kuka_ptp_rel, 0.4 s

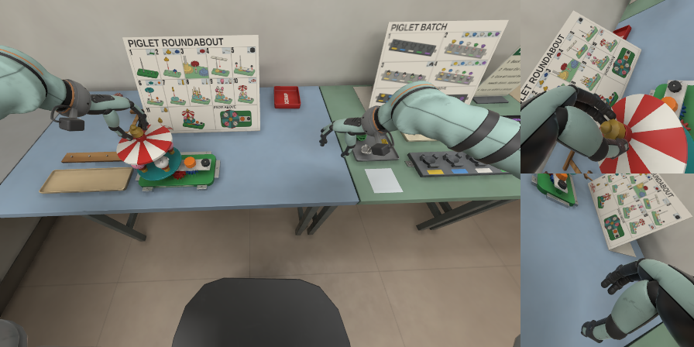R joints 61 73 -48 114 96 -65 27, 513 -196 122, 0 0 -100, 70 71 0, 51, tips 13 8 105, 20 71 105, 5 71 106. L joints 49 92 -31 115 106 -67 32, 503 318 189, 0 1 -100, -89 45 1, 28, tips 14 -19 105, 20 -59 105, 4 -60 105. Torso joints 191. Base. Head 1 46. Camera 169 2 516, 54 1 -84, 2 -100 0

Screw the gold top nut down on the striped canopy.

R: PTP_REL {A1 0.00, A2 0.04, A3 0.01, A4 0.06, A5 -0.01, A6 0.01, A7 0.03}
R: GRIP(50.4)
L: PTP_REL {A1 15.46, A2 -6.49, A3 -13.14, A4 7.99, A5 -11.18, A6 -36.44, A7 73.95}
L: GRIP(30.0)
L: SET_thumb({thumb_x -1.4, thumb_y 0.9, thumb_z 0.0})
L: SET_index({index_x 0.0, index_y -1.3, index_z 1.1})
L: SET_middle({middle_x 0.9, middle_y -0.5, middle_z 0.0})
